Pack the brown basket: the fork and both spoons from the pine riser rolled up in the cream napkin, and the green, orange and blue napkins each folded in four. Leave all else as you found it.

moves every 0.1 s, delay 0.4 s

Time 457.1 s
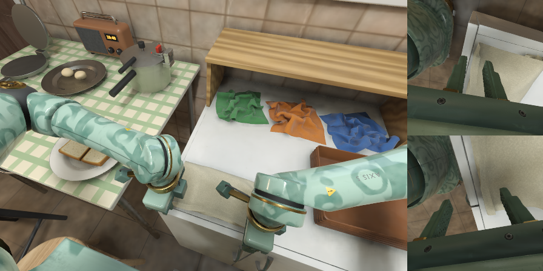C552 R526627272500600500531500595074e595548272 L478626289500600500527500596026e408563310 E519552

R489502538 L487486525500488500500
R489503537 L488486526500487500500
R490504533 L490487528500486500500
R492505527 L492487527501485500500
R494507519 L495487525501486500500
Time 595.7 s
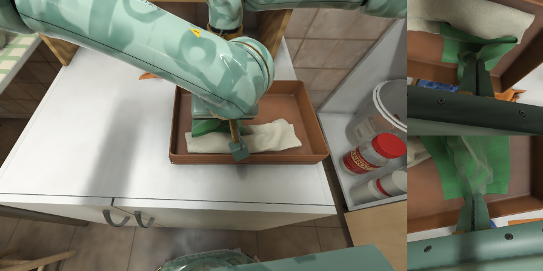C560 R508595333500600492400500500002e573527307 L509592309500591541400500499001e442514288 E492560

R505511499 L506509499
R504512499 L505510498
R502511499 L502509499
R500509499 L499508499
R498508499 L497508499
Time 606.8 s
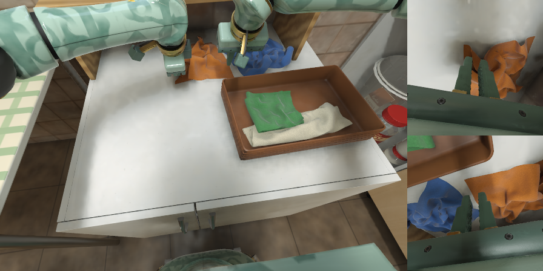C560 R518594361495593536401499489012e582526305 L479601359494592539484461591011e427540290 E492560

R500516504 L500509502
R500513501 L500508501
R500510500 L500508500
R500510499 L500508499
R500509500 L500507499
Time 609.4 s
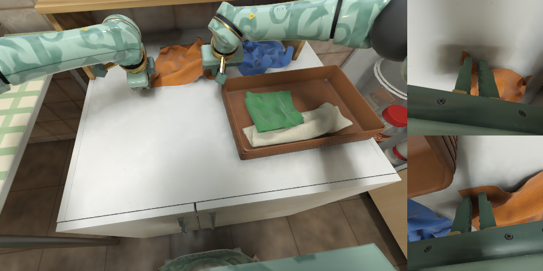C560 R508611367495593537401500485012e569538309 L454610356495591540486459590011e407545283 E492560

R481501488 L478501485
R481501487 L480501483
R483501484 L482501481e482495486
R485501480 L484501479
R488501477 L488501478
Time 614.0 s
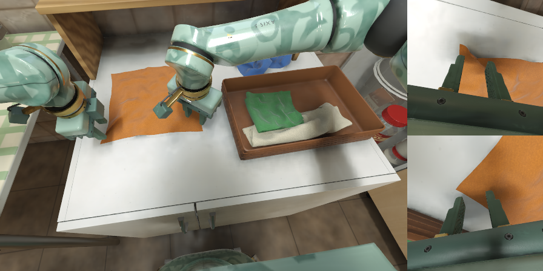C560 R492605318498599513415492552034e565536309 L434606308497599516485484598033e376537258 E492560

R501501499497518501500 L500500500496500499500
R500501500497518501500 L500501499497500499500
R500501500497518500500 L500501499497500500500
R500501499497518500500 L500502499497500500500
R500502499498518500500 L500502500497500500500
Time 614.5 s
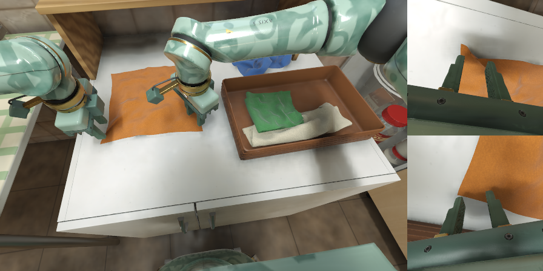C560 R492606318499600506438494578034e565539309 L434606308499600508485492599033e378536260 E492560

R501503500498518500500 L500502500497500499500
R500503500498517500500 L500502499
R500502500499514500500 L500502499498500500500
R500501499499510500500
hold
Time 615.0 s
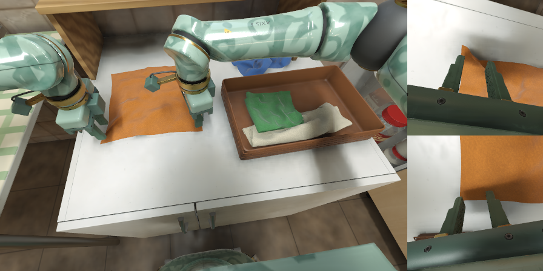C560 R492607318500600501467499594034e564542309 L434607308499600502485498599033e379536261 E492560

R500500499500501500500 L500500500
hold
hold
R501503500 L501503500
R501506500 L502506501500501500500
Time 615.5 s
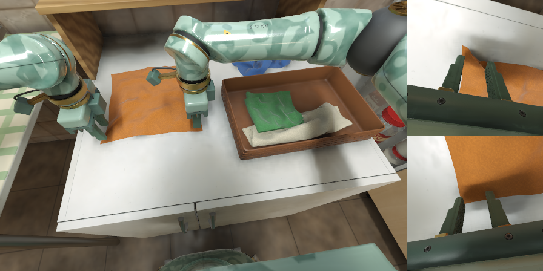C560 R492608318500600499485501599034e564544309 L434607308500600500485500599033e379537262 E492560

R500508500 L502508502500502500500
R500509500 L502508502500502500500
R500508500 L502508501
R500507500 L502507501500501500500
L501504501
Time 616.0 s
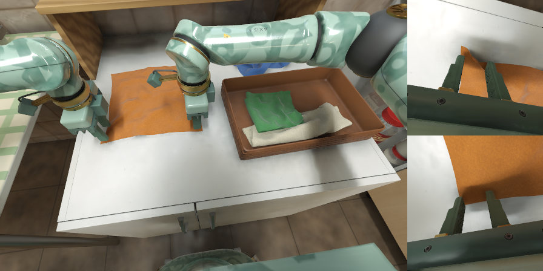C560 R492609318500600499485501599034e564545309 L434609309500600500486500599033e380538263 E492560

hold
hold
hold
hold
R500503501500500500495 L499502501500500500495
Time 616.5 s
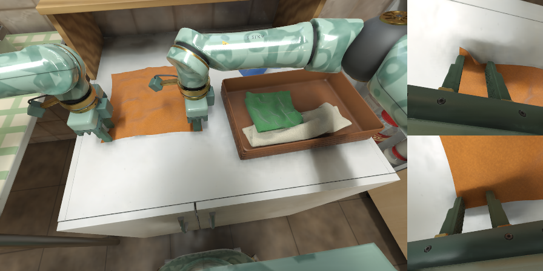C560 R492612319500600500485500599034e564547309 L435613310500600500488500599033e381540264 E492560

R500503502 L499502503
R500503503499500500495 L499502503500500500495
R499503504 L499502503
R499503504500500500495 L499502503500500500495
R500503504 L499502504
R500503503500500500495 L499502504499500500495
R500503504 L499502504
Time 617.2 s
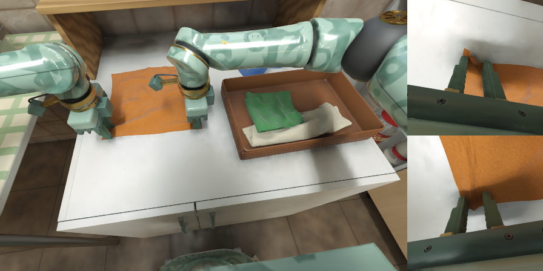C560 R492612320500600500485500599024e563547309 L435613311500600500488500599023e381540265 E492560

R500503504500500500496 L499502503500500500496
R500503504 L499502503
R500503502500500500497 L499502502500500500497
hold
R500503501500500500497 L499502500500500501497
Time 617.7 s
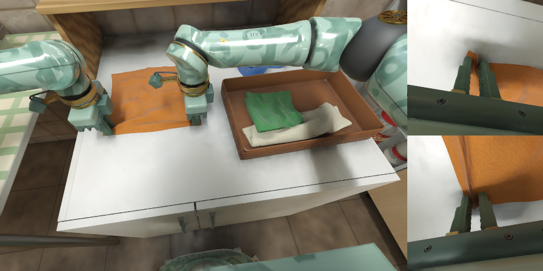C560 R492612321500600500485500599013e563547309 L434613313500600500488500599013e382540265 E492560

hold
hold
R501497500 L499496500
R501490500 L499489501500499500500
R500481500500500500504 L500480501500498500504
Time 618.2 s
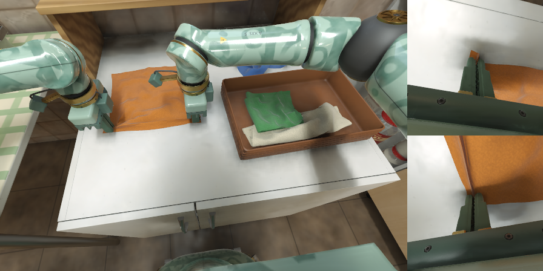C560 R492612322500600500485500599002e563547309 L434612313501600500488500599002e382540265 E492560

R500474499 L500474500500498500500
R501473500e501487501 L500473499500498500500
R501472500 L500472499
R500470500 L500470499
R500467498 L499467499
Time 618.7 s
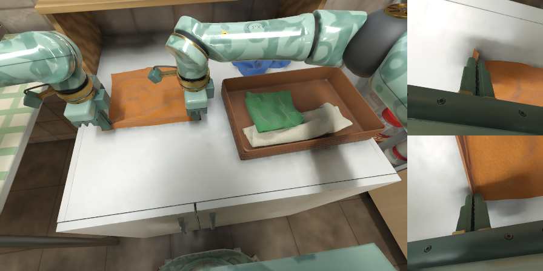C560 R492608322500600500485500599002e563544309 L434608313500600500487500599002e382538265 E492560

R500464497 L499464497
R501462496 L500462495
R501462494 L500463494
R501463493 L500463493
R501464493 L500464492e500477492
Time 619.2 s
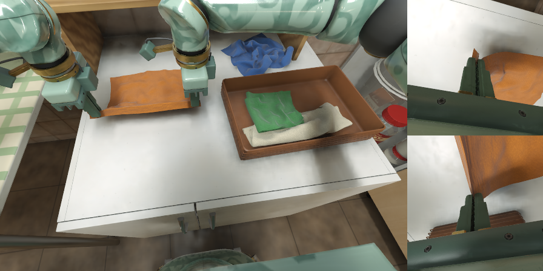C560 R492593322500600500485500599002e564535309 L434593313500600500485500599002e381529263 E492560

R501466493 L500466492
R501468492 L500468492
R501470490 L500469491
R501472488 L500471489
R501472487e500486496 L501472486500500500500
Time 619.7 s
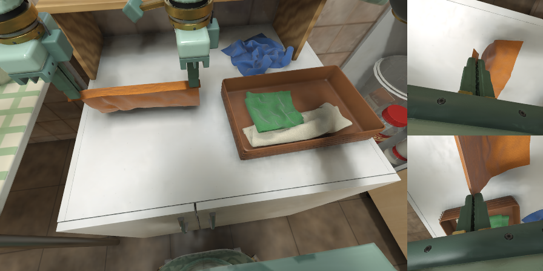C560 R492573319500600500485500599002e564523308 L434573310500600500485500599002e380518260 E492560

R501473485e500487496 L501472484
R501476483e500488496 L501474483
R502481482 L502480482
R503485481 L503485481
R503490481 L503489481
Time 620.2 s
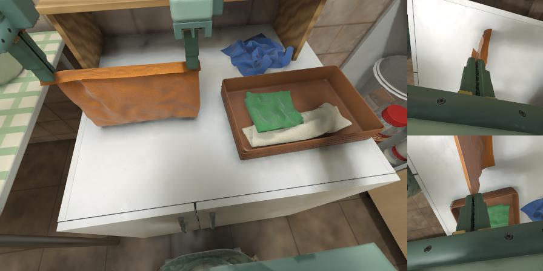C560 R493558314500600500485500599002e564514305 L434557305500600500485500599002e380509255 E492560

R503492481 L503492481
R503494481 L503494481
R503495481 L503495481
R502497483 L502497483
R502498487 L502498487
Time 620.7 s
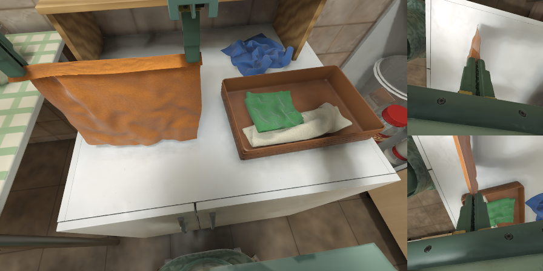C560 R494548304500600500485500599002e565509304 L435547295500600500485500599002e379503249 E492560

R501500493 L501499493
hold
R500500499 L500500499
hold
hold
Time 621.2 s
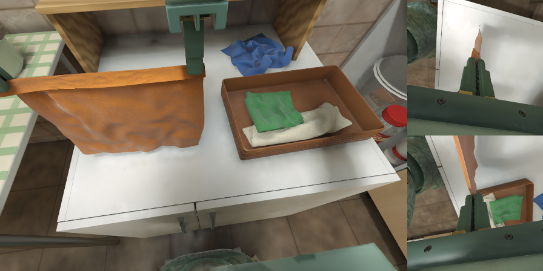C560 R495546296500600500485500599002e566507303 L436545287500600500485500599002e378502245 E492560

hold
hold
hold
hold
hold
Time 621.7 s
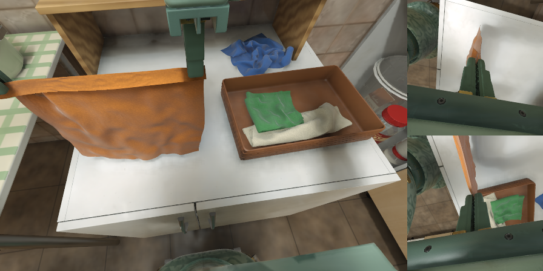C560 R495546295500600500485500599002e566508303 L436545286500600500485500599002e378502244 E492560

hold
hold
hold
hold
hold
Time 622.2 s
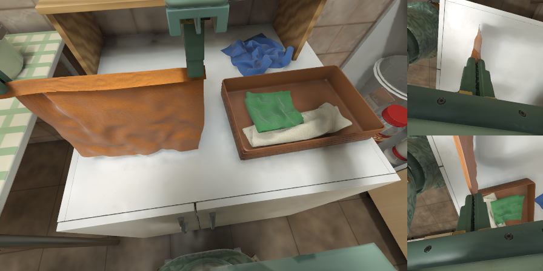C560 R495546295500600500485500599002e566508303 L436545286500600500485500599002e378502244 E492560

hold
hold
hold
hold
hold
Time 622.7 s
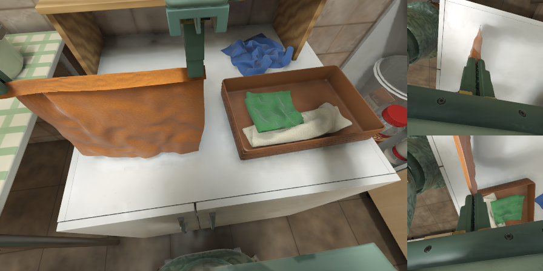C560 R495546295500600500485500599002e566508303 L436545286500600500485500599002e378502244 E492560

hold
hold
R500500500 L500500500
R500503503 L499503504
R499508508 L499508509
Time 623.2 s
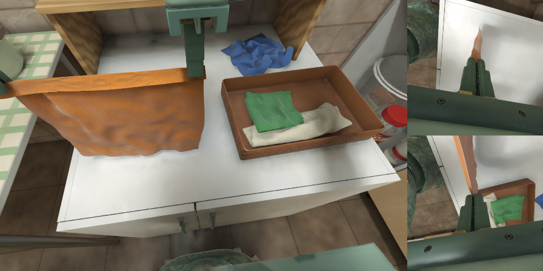C560 R495546295500600500485500599002e566508303 L436545286500600500485500599002e378502244 E492560

R498513514 L498513514
R498517517 L497516518
R498518519 L497518519
R498518520 L497518520
R497518520 L497518520
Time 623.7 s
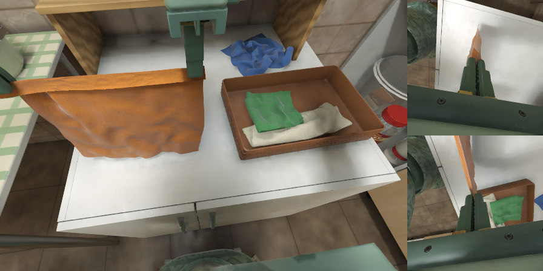C560 R495548297500600500485500599002e566509304 L436547288500600500485500599002e378503246 E492560

R497518520 L497517520
R497518521 L497517521
R498517521 L497517521
R498517521 L496517521
R498517520 L496517520
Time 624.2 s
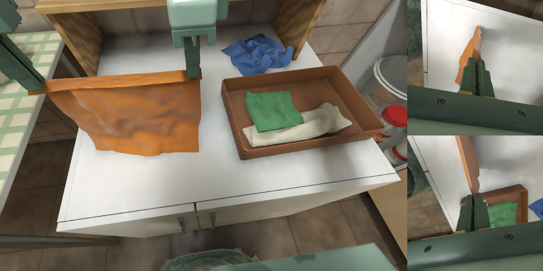C560 R493556306500600499485501599002e565514305 L435556297500600499485501599002e379509252 E492560

R497518520 L497518520
R497518520 L497518520
R498518520 L496518520
R498519520 L496518520
R498519520 L497518520
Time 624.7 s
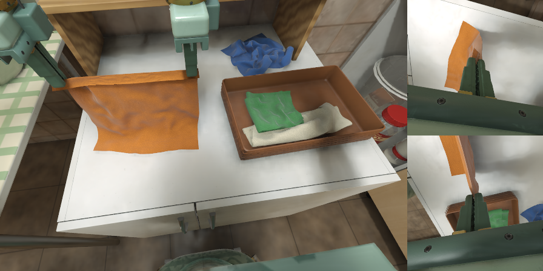C560 R492567318500600499485501599002e563519307 L433566310500600499485501599002e381515259 E492560

R498519520 L497518520
R498518519 L497518519
R498517518 L496517517
R498513514 L497513514
R499509509 L498509509
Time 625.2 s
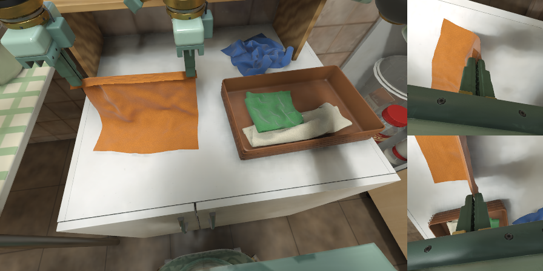C560 R490576328500600499485501599002e559525308 L431575320500600499485501599002e384521265 E492560

R500504504 L499504504
hold
hold
hold
hold
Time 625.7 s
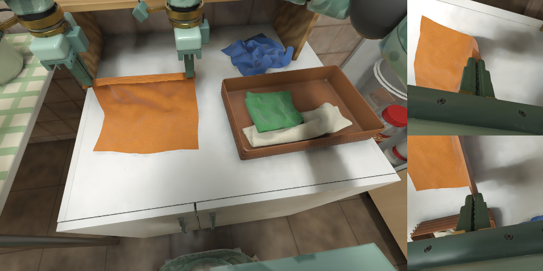C560 R489586338500600499485501599002e555529308 L430585329501600500485500599002e387527270 E492560

hold
R501499493 L500500496e499497499
R501500486500501500500 L500502492500501501500e497497497
R502501479500502500500 L500504488500502500500e494499494
R503502475500503499500e511506500 L500506486500503500500e492502493
R503504473500503499500 L501508484500503500500
R502507473500503500500 L501510483500503500500
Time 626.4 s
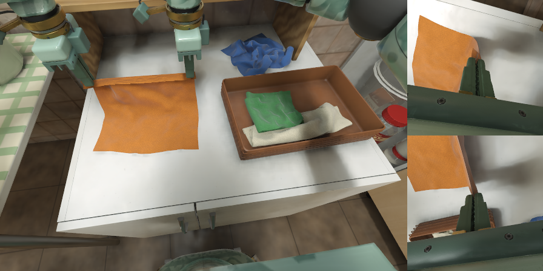C560 R489586338500600499485501599002e556530309 L430585329500600500485500599002e387527270 E492560

R502509474499504500500 L501512483500503500500
R502512476499504500500 L502514483
R502515478499503499500 L502515484500502500500
R502517479500503499500 L502515484500502500500
R502517480 L501514485500502500500
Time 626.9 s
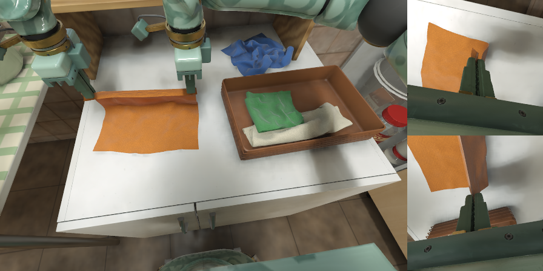C560 R490588325500600500490500599002e561533309 L430589322500600500490500599002e383528266 E492560

R501516482 L501514485
R501516484 L501514487500501500500
R501516485 L501514487500501500500
R501514487 L501512489
R501512490 L501511490
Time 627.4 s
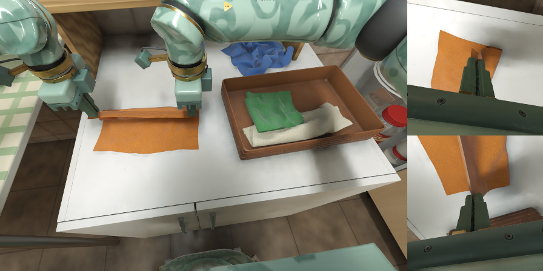C560 R491596314500600500496500600002e563538309 L431597314500600500494500600002e380532262 E492560

R501512491 L500511491
R500511493 L500511493
R500510496 L500510496
R500509499 L500509499
R500508501 L500508501
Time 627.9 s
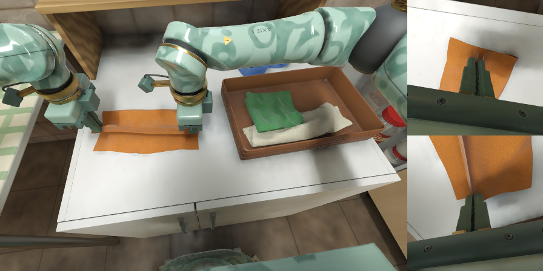C560 R491604307501600500496500600002e563544309 L432604308500600500495500600002e378536260 E492560

R500507502 L500508502
R501507503 L500507503
R501506503 L500505504
R500503502 L500503503
L499501501500501501500
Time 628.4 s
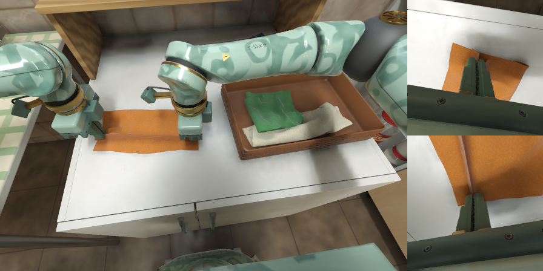C560 R491610306501600500496500600002e563547308 L432610306500600500495500600002e377539260 E492560

hold
L500501500500500500500
hold
R501501499500500500530 L500501498500500500536
R501501495 L500501493
